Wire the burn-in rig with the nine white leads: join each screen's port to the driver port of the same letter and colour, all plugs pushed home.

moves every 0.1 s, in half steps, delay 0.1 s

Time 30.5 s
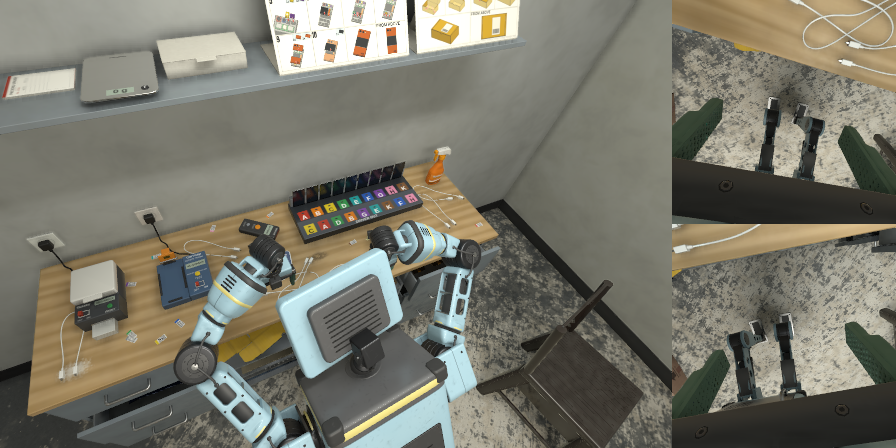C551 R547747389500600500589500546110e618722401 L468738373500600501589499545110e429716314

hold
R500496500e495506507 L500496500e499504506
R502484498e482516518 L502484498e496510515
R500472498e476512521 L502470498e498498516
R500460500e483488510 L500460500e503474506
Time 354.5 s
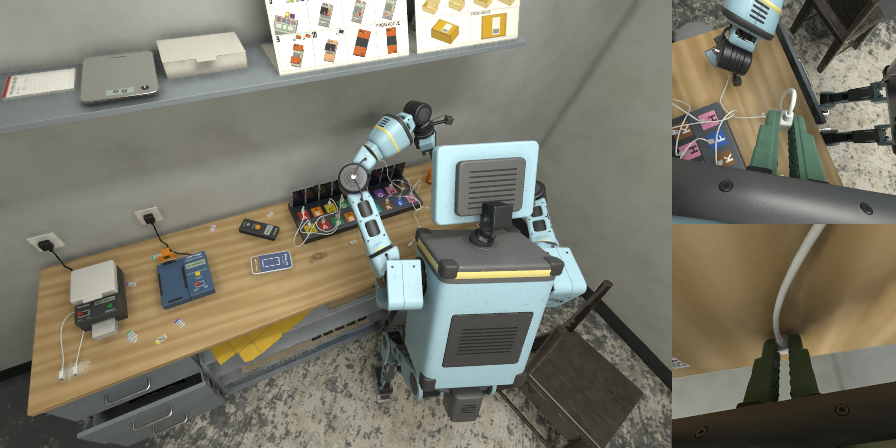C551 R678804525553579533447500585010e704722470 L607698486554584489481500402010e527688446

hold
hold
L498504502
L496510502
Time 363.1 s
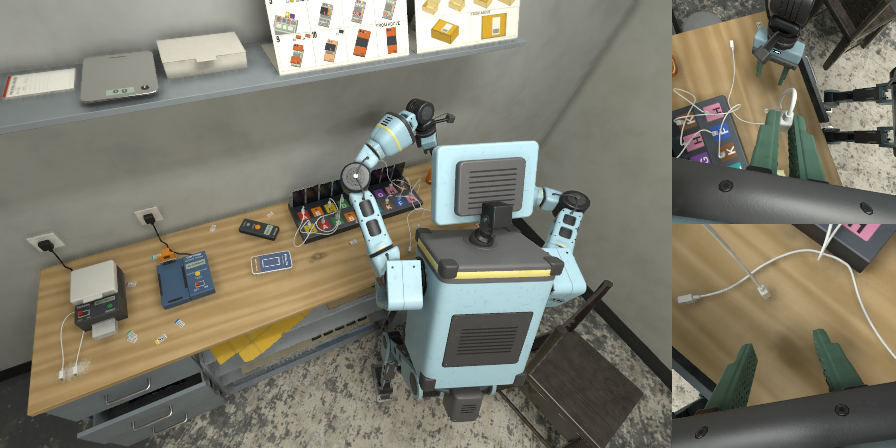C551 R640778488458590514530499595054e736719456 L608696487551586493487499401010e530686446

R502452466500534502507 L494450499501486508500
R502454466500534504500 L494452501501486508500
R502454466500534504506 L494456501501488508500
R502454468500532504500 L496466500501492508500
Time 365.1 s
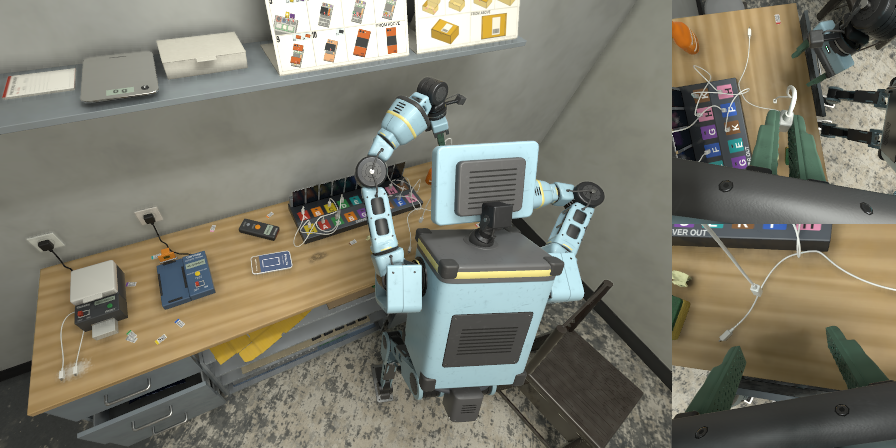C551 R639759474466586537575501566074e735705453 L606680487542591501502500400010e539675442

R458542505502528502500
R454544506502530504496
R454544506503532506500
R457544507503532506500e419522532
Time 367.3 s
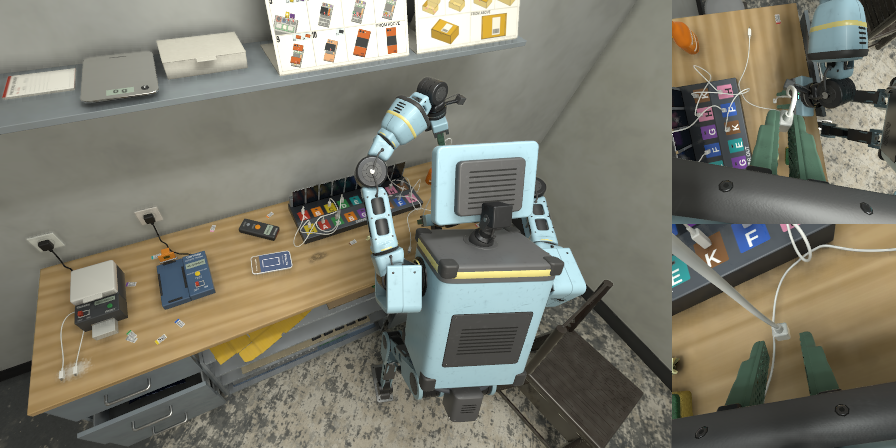C551 R616784484481582554597506525029e699718470 L606680487542591501502500400010e539674441

R496500517
R497500510
hold
hold
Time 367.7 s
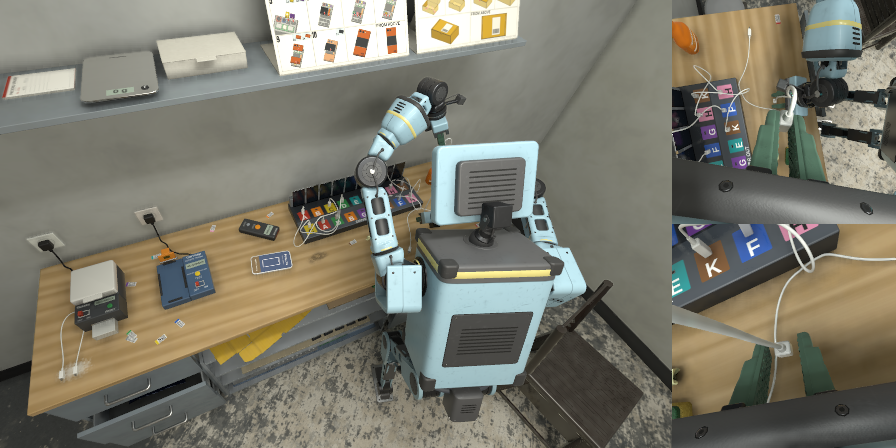C551 R615784487481582554597506525026e700719470 L606680487542591501502500400010e539674441

R500500500500500500492
hold
R500500500500500500482
hold
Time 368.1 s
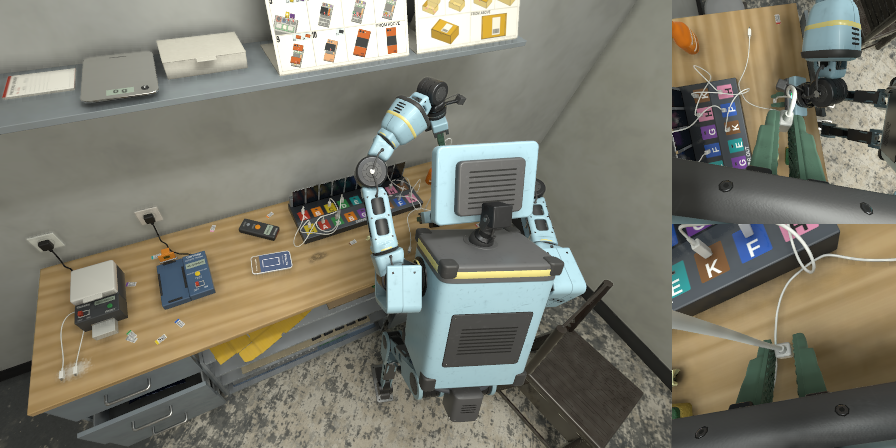C551 R615784487481582554597506525018e700719470 L606680487543591501502500400010e539674441

hold
hold
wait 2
R500486500
R500470500
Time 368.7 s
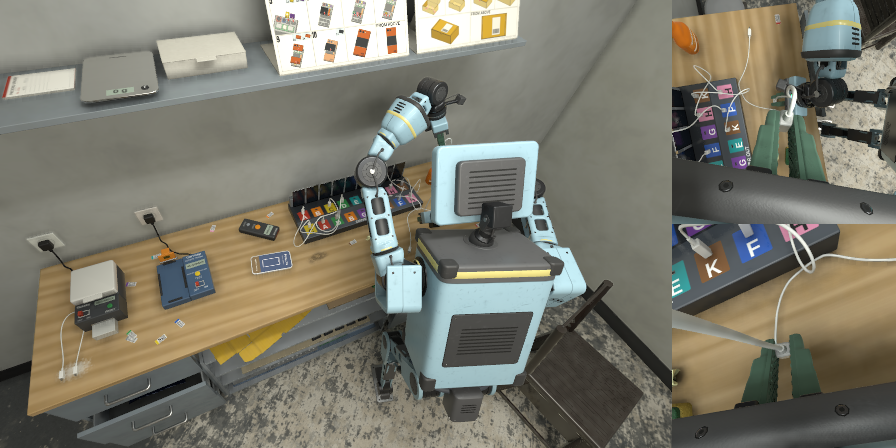C551 R615784487481582554597506525013e700719470 L606680487543591501502500400010e539674441

R500448500e501462494
R500432500e503452494
R498422500e505450489
R500428498
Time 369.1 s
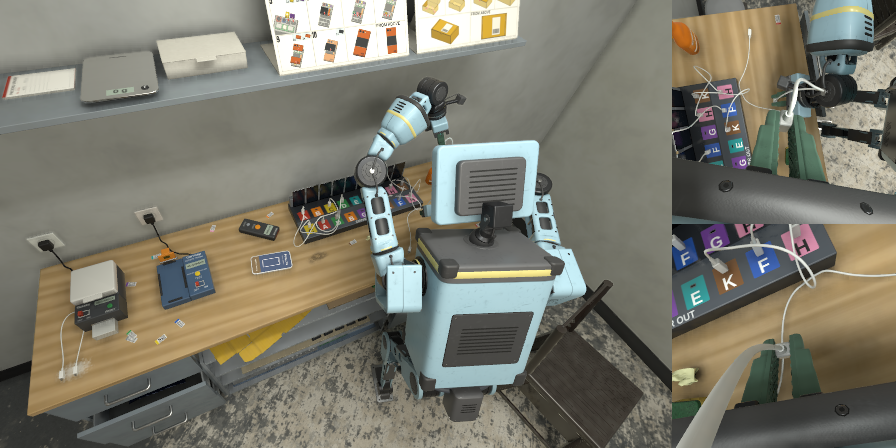C551 R615772487481582554597506525013e700712469 L606680487543591501502500400010e539674441

R500440500
R500464500
R500482502
hold
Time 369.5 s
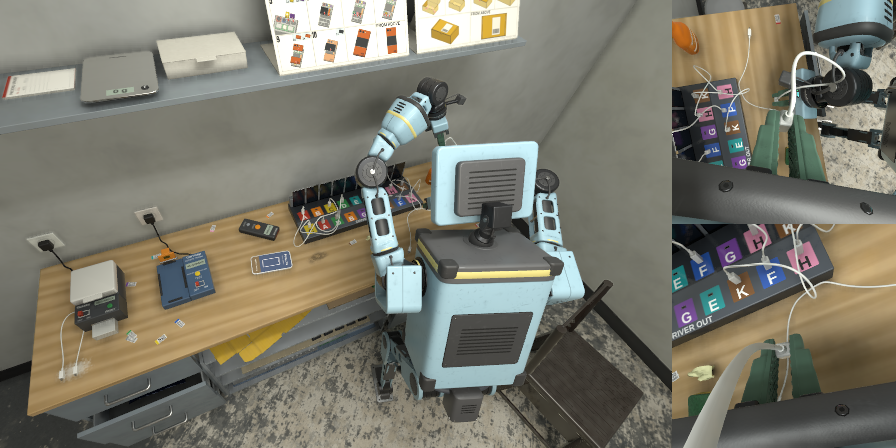C551 R615761487481582554597506525013e702705467 L606680487543591501502500400010e539674441

R500500500
hold
B500500501
B500502509
B500506525
B500511542
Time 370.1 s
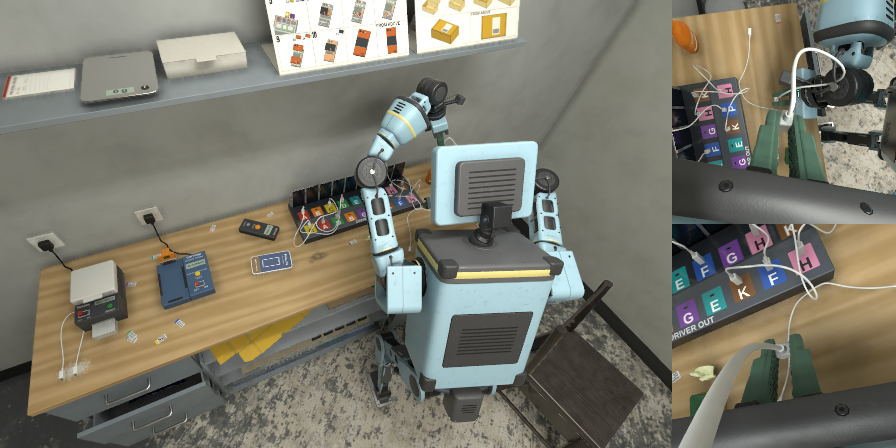C551 R614761487480582554596506526013e701705468 L605680487542591501503500400010e538675440

B499514555
B499516563
B499517567
B499516564
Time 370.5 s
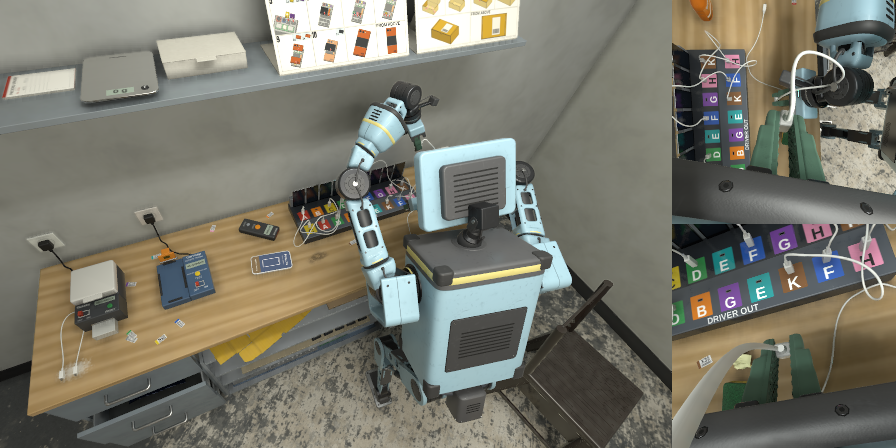C551 R590761483472582550591506540013e679705478 L581680482542590508518500402010e522675425

B499514555
B499511543
B499507527
hold
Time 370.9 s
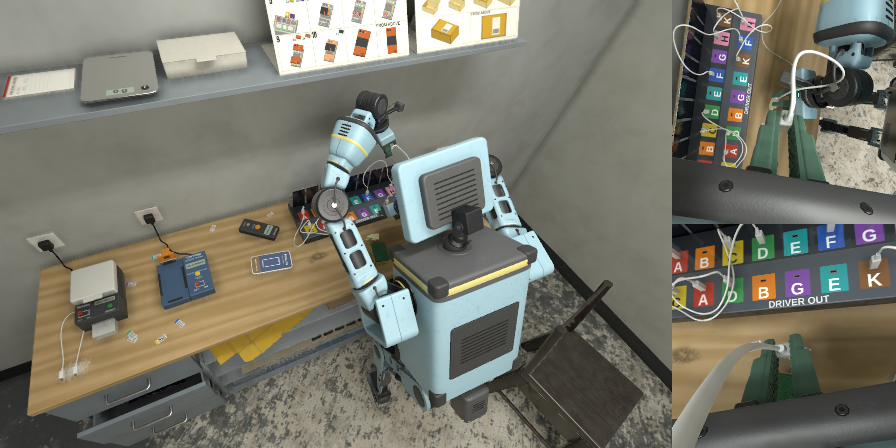C551 R564761474465582545583506555013e653705484 L555680471540590515535500406010e508675406

hold
hold
hold
hold
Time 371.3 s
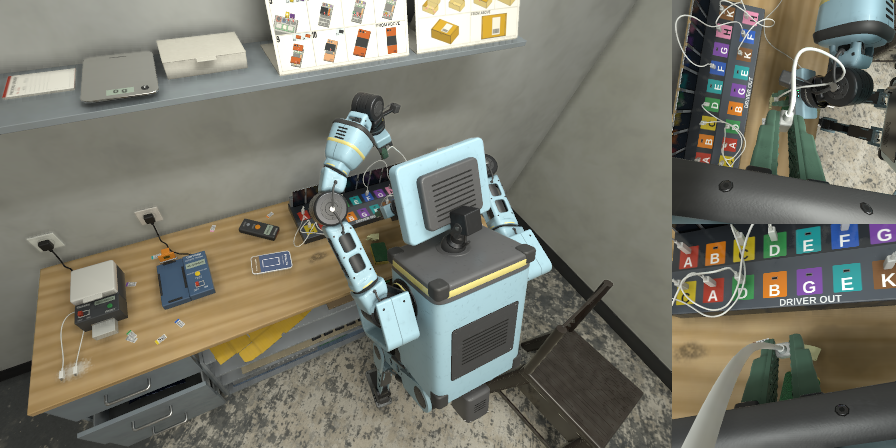C551 R562761473463582544582506557013e650705484 L554680470540591515536500407010e507675403

hold
hold
hold
R498504512 L497504504
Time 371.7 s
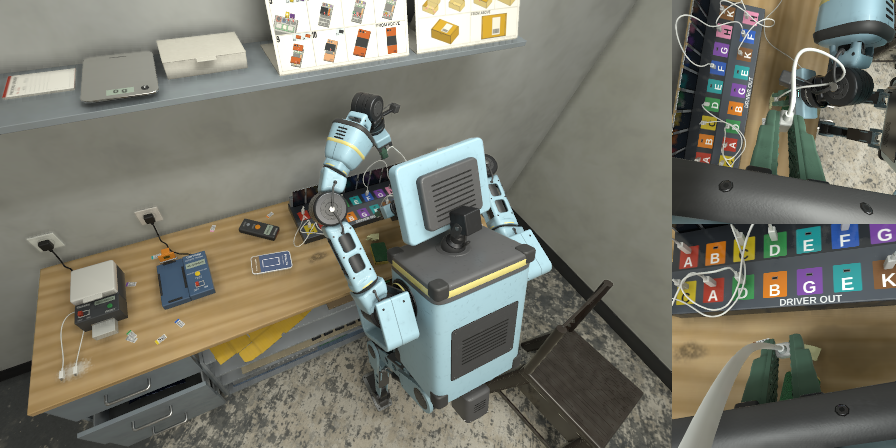C551 R562761473463582544582506557013e650705484 L553680470540590515536500407010e507675403

R491510527500502500500 L493510507
R486516548500504498500 L488518516
R480522567502506498500 L482522520500498500500
R474528582502508498500e490520503 L477530527
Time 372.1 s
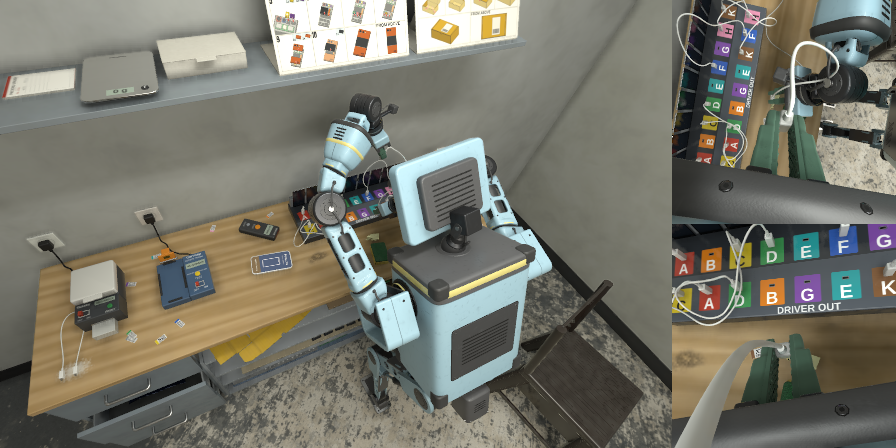C551 R560763479465582544583506555013e650707485 L552682471540591516536500407010e506676404

R469530595502508498500e486520502 L474534531
R468528601502508498500e478520501 L472536532500498500500
R466526599502508498500 L472538532
R462520597502510500500 L472536532
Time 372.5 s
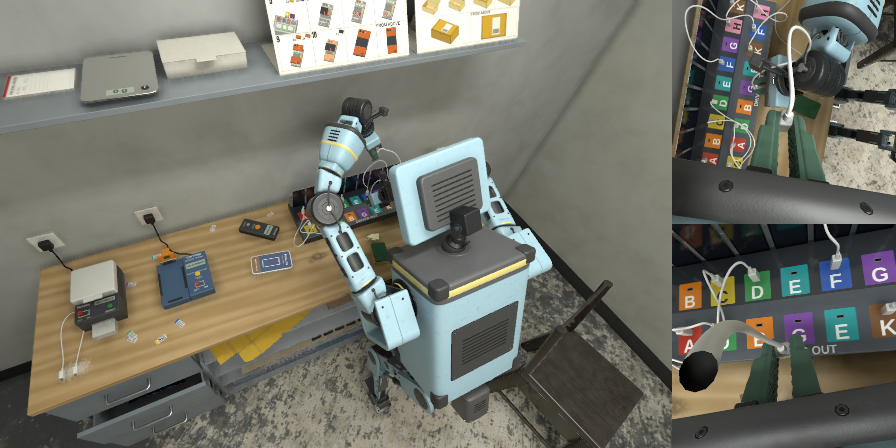C551 R554769498469583547586503550013e647712485 L547689478539591516538500407010e505680407

R461524594504508500500 L472536534500498500500
R464534583504508498500e452532488 L472536534
R468546570502508498500e448532484 L472538532500498502500e499514512
R476558551502508500500e456538485 L472536532e503512512
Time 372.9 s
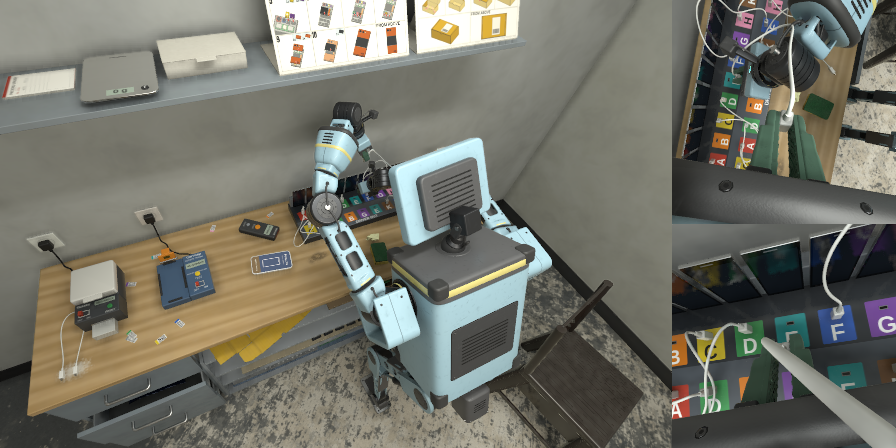C551 R547775519474583550589501545013e637719484 L540697485539590516538500408010e504685411

R484560532e467540490 L474534531502498500500
R492556517502502500500e481534492 L477532527
R495538509 L481524523
R498524502 L486518516
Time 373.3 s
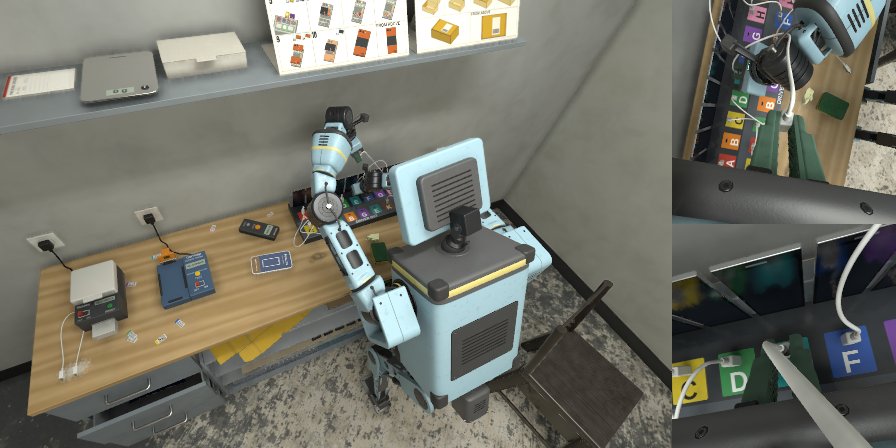C551 R543787527476582552591500541013e630727481 L535705492539591517540500408010e505688413

R500516498 L491514509
L497506504500498500500
R500502500
hold
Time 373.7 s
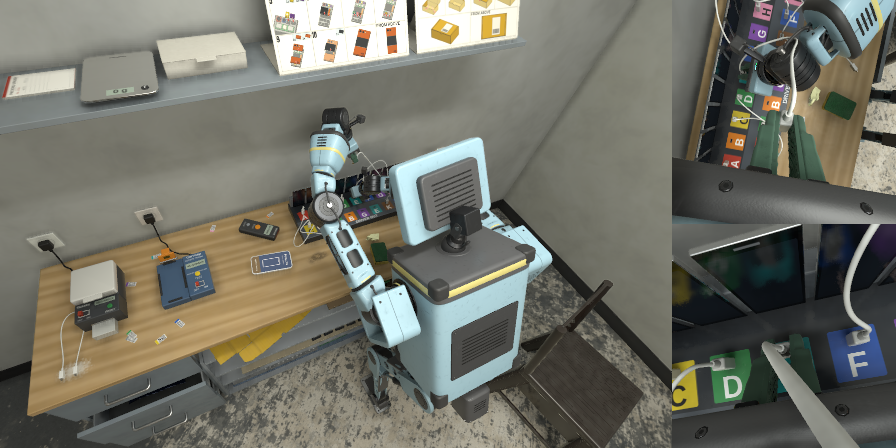C551 R543791527476582552591500541013e629729481 L533708494539591517540500408010e506690415

hold
R500504504502502500500
R501508506
R500512504502500502500
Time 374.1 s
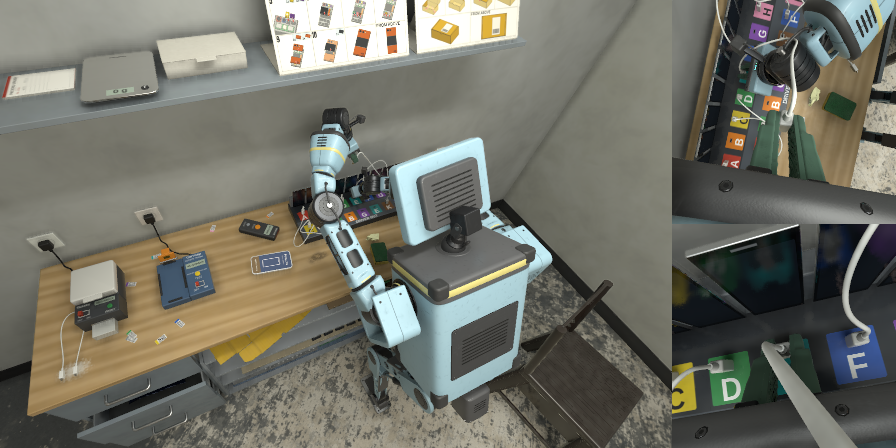C551 R543792528477582553591500540013e629729481 L533708494539591517540500409010e505690415

R500512500
R501508494
R503508490
R501508492
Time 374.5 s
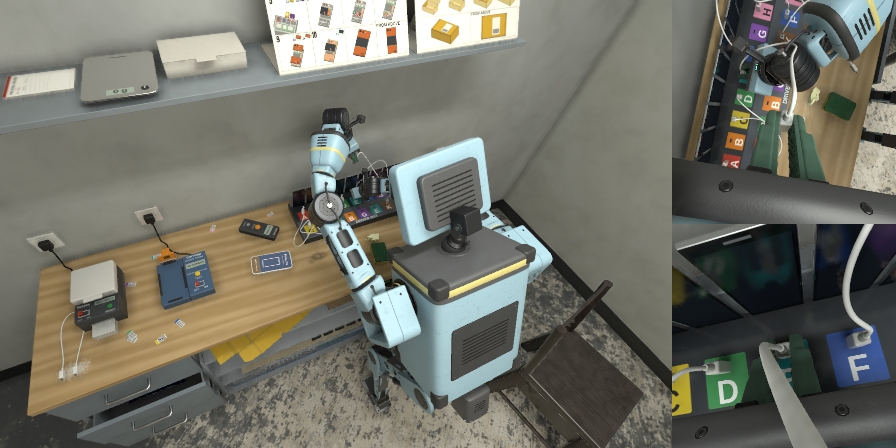C551 R543793528476581554591500541013e629730481 L533708494539591517540500408010e505690415

R496508499
R494510499
R494512499
R500518500
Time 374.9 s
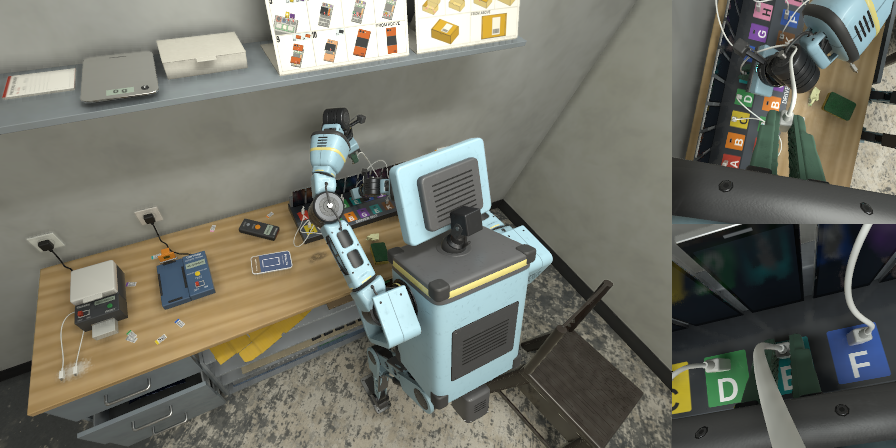C551 R543793528477581554592500540013e629731481 L533708494539591517540500408010e505690415

R506528503
R506542503
R504554501
R502552502
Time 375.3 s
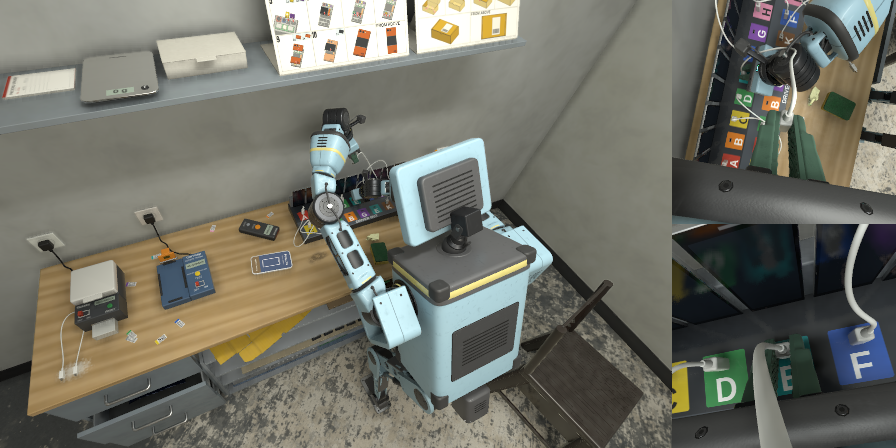C551 R543795527474580555591501541013e630732481 L533707494539591518540500409010e505690415

hold
hold
R502526500
R500506500e496492499
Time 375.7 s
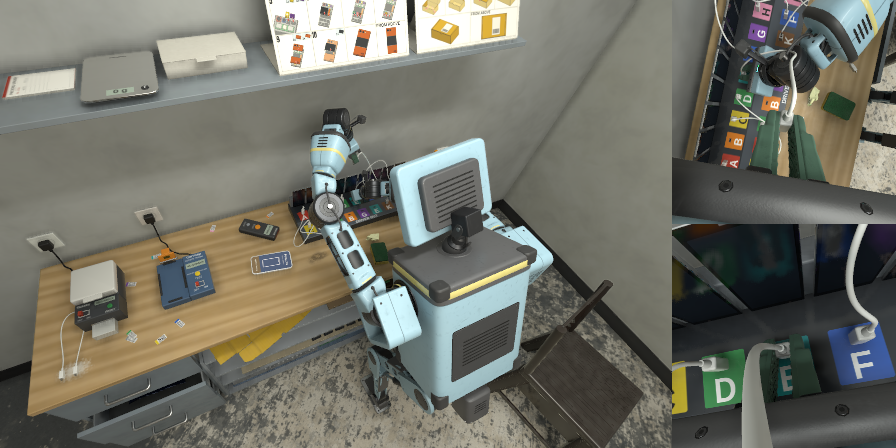C551 R543795527475579556591500541013e629732481 L533708494539591517540500408010e505690415

R500500500
hold
hold
R500500500498500500500
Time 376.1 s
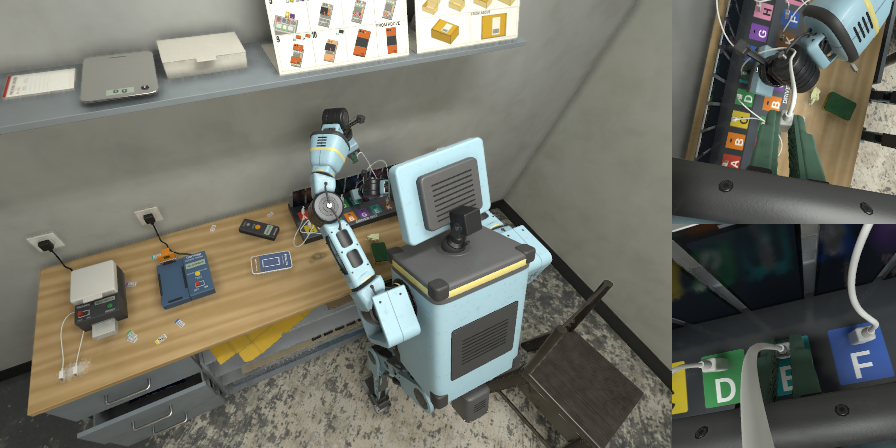C551 R543795528476581554591500541013e629731481 L533708494539591517540500409010e505690415

hold
hold
R500500498500500500510
R500500498500500500507
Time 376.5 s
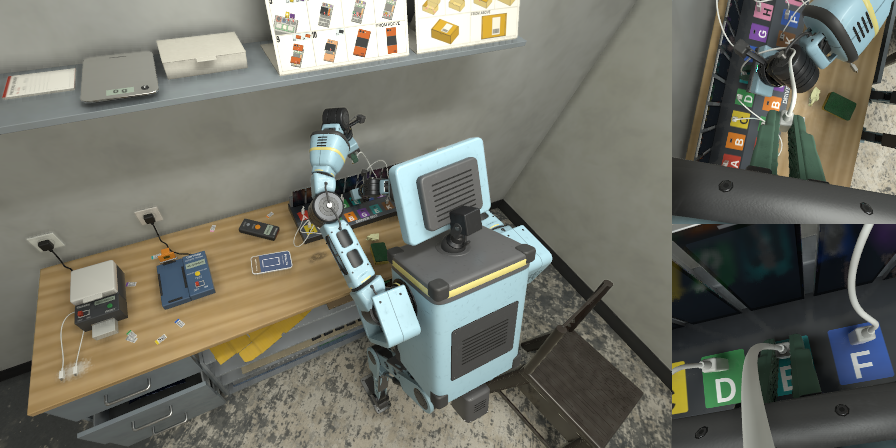C551 R543795528476581553591500541014e629731481 L533708494539591517540500408010e505690415

hold
hold
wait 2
R502496498500500500504
R503490494500500500507
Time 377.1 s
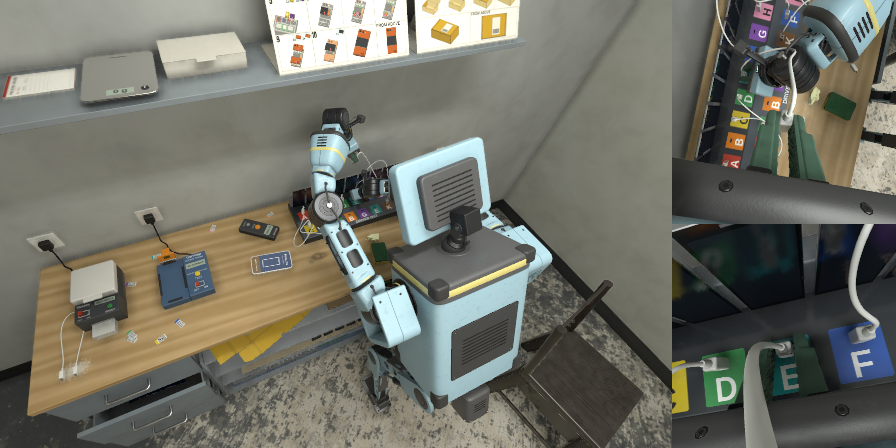C551 R543794527476581553591500541020e629731481 L533708494539591517540500408010e505690415

R506474487
R511458478498500500509
R518440468
R527430458500500500500e538450513
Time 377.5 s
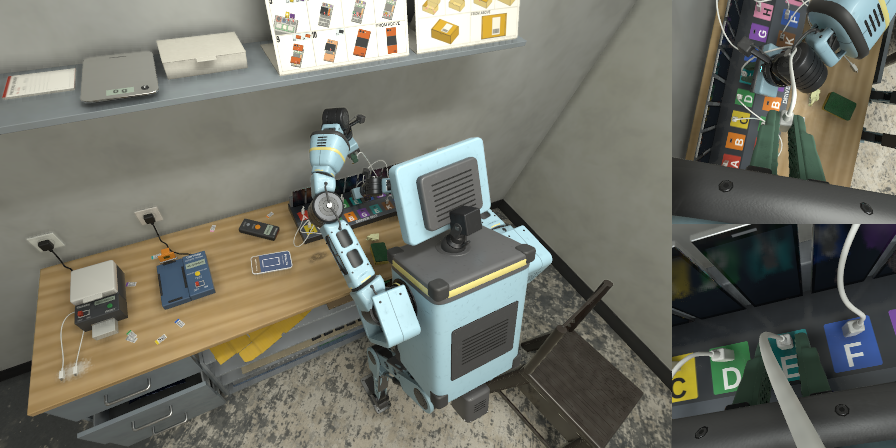C551 R544789525476581553591500541029e632727482 L533708494539591517540500409010e505690415

R541430459e550446514
R556436461e562452514 L502500502
R570444463e570456513 L509504507
R582452466e580462512 L518510512502500498500
